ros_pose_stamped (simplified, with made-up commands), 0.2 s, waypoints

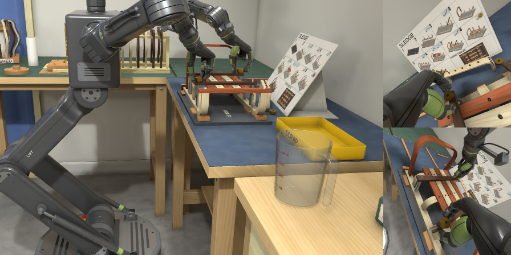R 371 -107 973, -1 -1 -100, 82 58 -1, 32, tips 15 24 124, 24 71 125, 6 70 125, -10 40 66, -21 40 59. L 570 61 973, 0 0 -100, -100 -10 0, 33, tips 15 -23 124, 24 -70 125, 6 -71 125, -10 -41 66, -21 -39 60. Base. Camera 120 -1477 1264, 16 93 -33, 99 -16 4
right_pose: {position: {x: 0.3715, y: -0.1067, z: 0.9730}, orientation: {x: -0.460, y: -0.888, z: 0.004, w: 0.001}}
right_gripper: {position: 0.0321}
right_thumb: {thumb_x: 0.0150, thumb_y: 0.0236, thumb_z: 0.1239}
right_index: {index_x: 0.0237, index_y: 0.0709, index_z: 0.1255}
right_middle: {middle_x: 0.0062, middle_y: 0.0704, middle_z: 0.1251}
right_ring: {ring_x: -0.0102, ring_y: 0.0402, ring_z: 0.0659}
right_little: {little_x: -0.0212, little_y: 0.0395, little_z: 0.0590}
left_pose: {position: {x: 0.5700, y: 0.0607, z: 0.9728}, orientation: {x: -0.741, y: 0.672, z: 0.001, w: 0.000}}
left_gripper: {position: 0.0326}
left_thumb: {thumb_x: 0.0151, thumb_y: -0.0229, thumb_z: 0.1242}
left_index: {index_x: 0.0235, index_y: -0.0703, index_z: 0.1248}
left_middle: {middle_x: 0.0063, middle_y: -0.0706, middle_z: 0.1252}
left_ring: {ring_x: -0.0097, ring_y: -0.0406, ring_z: 0.0656}
left_little: {little_x: -0.0214, little_y: -0.0389, little_z: 0.0596}
base: {forward: 0.0000, left: 0.0000, turn_left: 0.000}

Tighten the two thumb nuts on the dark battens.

right_pose: {position: {x: 0.3723, y: -0.1076, z: 0.9733}, orientation: {x: -0.305, y: -0.952, z: 0.000, w: -0.001}}
right_gripper: {position: 0.0319}
right_thumb: {thumb_x: 0.0151, thumb_y: 0.0235, thumb_z: 0.1239}
right_index: {index_x: 0.0242, index_y: 0.0707, index_z: 0.1255}
right_middle: {middle_x: 0.0062, middle_y: 0.0699, middle_z: 0.1250}
right_ring: {ring_x: -0.0102, ring_y: 0.0402, ring_z: 0.0657}
right_little: {little_x: -0.0217, little_y: 0.0395, little_z: 0.0584}
left_pose: {position: {x: 0.5705, y: 0.0594, z: 0.9729}, orientation: {x: -0.843, y: 0.538, z: 0.002, w: 0.000}}
left_gripper: {position: 0.0328}
left_thumb: {thumb_x: 0.0144, thumb_y: -0.0234, thumb_z: 0.1242}
left_index: {index_x: 0.0235, index_y: -0.0701, index_z: 0.1248}
left_middle: {middle_x: 0.0063, middle_y: -0.0707, middle_z: 0.1252}
left_ring: {ring_x: -0.0098, ring_y: -0.0405, ring_z: 0.0652}
left_little: {little_x: -0.0207, little_y: -0.0390, little_z: 0.0590}
base: {forward: 0.0001, left: 0.0000, turn_left: 0.000}
